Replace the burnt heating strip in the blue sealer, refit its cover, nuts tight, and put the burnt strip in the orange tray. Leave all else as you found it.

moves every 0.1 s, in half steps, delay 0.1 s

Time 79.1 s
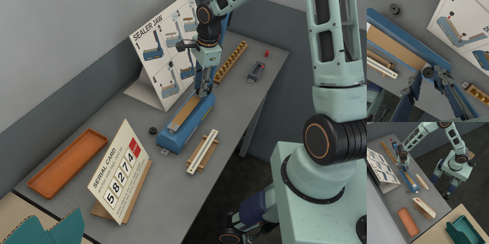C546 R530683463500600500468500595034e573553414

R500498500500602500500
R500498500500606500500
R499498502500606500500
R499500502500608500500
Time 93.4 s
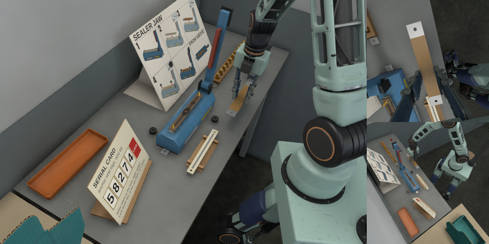C546 R566688460500600499587500451031e571547405

R502586501
R498560499
R498536499
R501520498
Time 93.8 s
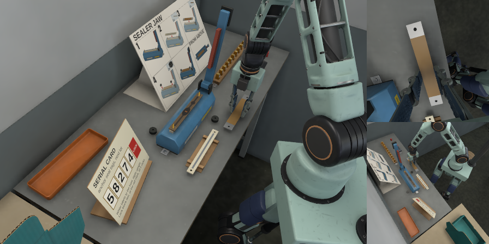C546 R567705460500600499587500451031e569557417

R500512500
R498506499
hold
hold
R500500500500500500510
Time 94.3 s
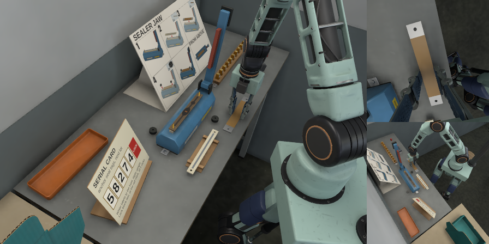C546 R567707460500600500587500451031e568559419

R500498500500500500513
hold
hold
hold
